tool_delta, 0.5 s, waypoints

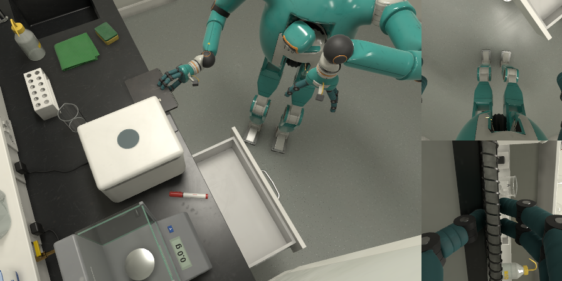R -192 1088 753, -78 -1 -63, 1 -100 0, 7, tips 0 -12 145, 12 13 146, -12 12 146. L 326 862 552, 0 100 0, -95 0 32, 126, tips 0 75 145, 12 -74 147, -12 -74 147. Camera 1398, 0 90 43, 100 -1 0

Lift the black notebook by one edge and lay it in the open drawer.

R483546448482503498493t500521488i500481491m500481491 L500500500
